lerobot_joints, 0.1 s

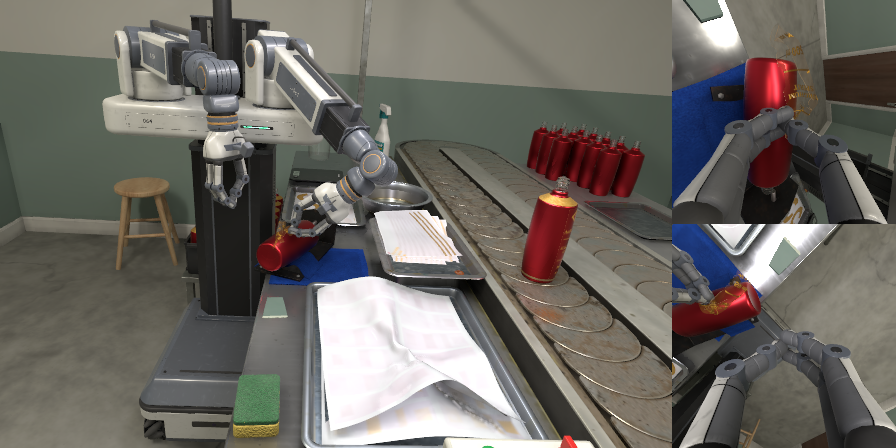R joints -33 87 55 2 -83 73, 453 107 208, 2 7 -100, 77 -64 -2, 0, tips 0 -5 145, 12 4 146, -12 4 146. L joints 34 66 68 31 -102 30, 384 244 120, -16 -72 -68, -32 -61 72, 0, tips 0 2 146, 12 2 145, -12 -5 147. Torso joints 712. Camera 1325 284 529, -92 5 -38, 3 100 7
{"right_j1.pos": -33.2, "right_j2.pos": 86.5, "right_j3.pos": 55.2, "right_j4.pos": 2.5, "right_j5.pos": -83.3, "right_j6.pos": 72.8, "right_grip.pos": 0, "right_thumb_x.pos": 0.0, "right_thumb_y.pos": -4.6, "right_thumb_z.pos": 144.6, "right_index_x.pos": 11.5, "right_index_y.pos": 4.3, "right_index_z.pos": 146.1, "right_middle_x.pos": -11.5, "right_middle_y.pos": 3.6, "right_middle_z.pos": 146.3, "left_j1.pos": 33.7, "left_j2.pos": 66.4, "left_j3.pos": 67.6, "left_j4.pos": 31.5, "left_j5.pos": -102.2, "left_j6.pos": 30.0, "left_grip.pos": 0, "left_thumb_x.pos": 0.0, "left_thumb_y.pos": 2.2, "left_thumb_z.pos": 145.6, "left_index_x.pos": 11.5, "left_index_y.pos": 2.2, "left_index_z.pos": 145.2, "left_middle_x.pos": -11.5, "left_middle_y.pos": -5.1, "left_middle_z.pos": 146.7, "t1.pos": 711.7}

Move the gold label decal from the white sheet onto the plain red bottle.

{"right_j1.pos": -33.2, "right_j2.pos": 86.5, "right_j3.pos": 55.3, "right_j4.pos": 2.5, "right_j5.pos": -83.3, "right_j6.pos": 72.8, "right_grip.pos": 0, "right_thumb_x.pos": 0.0, "right_thumb_y.pos": -3.6, "right_thumb_z.pos": 143.5, "right_index_x.pos": 11.5, "right_index_y.pos": 2.4, "right_index_z.pos": 145.3, "right_middle_x.pos": -11.5, "right_middle_y.pos": 1.7, "right_middle_z.pos": 146.2, "left_j1.pos": 33.2, "left_j2.pos": 67.2, "left_j3.pos": 62.5, "left_j4.pos": 30.4, "left_j5.pos": -102.0, "left_j6.pos": 26.2, "left_grip.pos": 0, "left_thumb_x.pos": 0.0, "left_thumb_y.pos": -8.8, "left_thumb_z.pos": 139.6, "left_index_x.pos": 11.5, "left_index_y.pos": 7.2, "left_index_z.pos": 142.2, "left_middle_x.pos": -11.5, "left_middle_y.pos": 3.9, "left_middle_z.pos": 142.7, "t1.pos": 711.7}
